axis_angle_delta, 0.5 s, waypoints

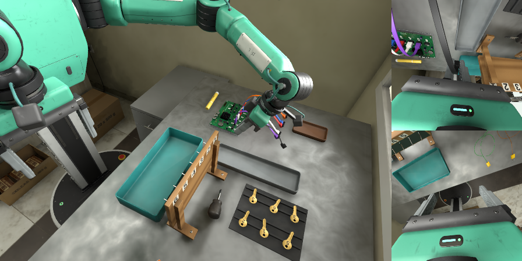R 489 -108 294, 0 0 -100, 0 -100 0, 110. L 650 308 119, -46 -18 -87, 19 -98 9, 13. Base. Camera 838 -143 601, -44 54 -72, 78 63 0

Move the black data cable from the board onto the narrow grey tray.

right position: 0.0 0.0 0.0; rotation: -0.29 -0.96 -0.01 0.1
left position: 2.2 -2.7 0.3; rotation: -0.32 0.95 0.00 5.6; gripper: 0.0
base: 0.0 0.0 0.0
